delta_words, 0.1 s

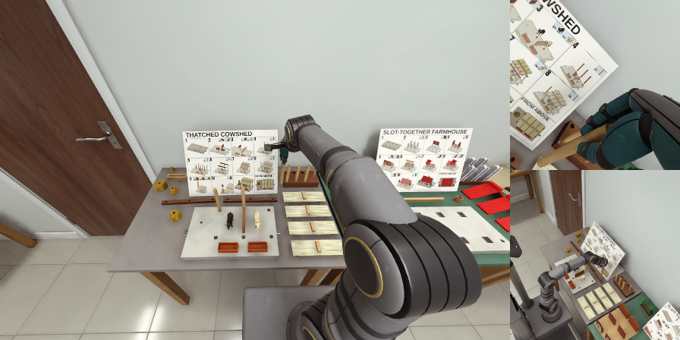R 105 403 494, 1 100 3, 5 -3 100, 6, tips 13 29 104, 20 47 105, 5 49 105. Base. Camera 662, 0 68 74, 100 0 0

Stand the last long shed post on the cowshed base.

R left 39 down 51 near 47 ccw 3 close 6t501511496i499494498m500496498 B500500500
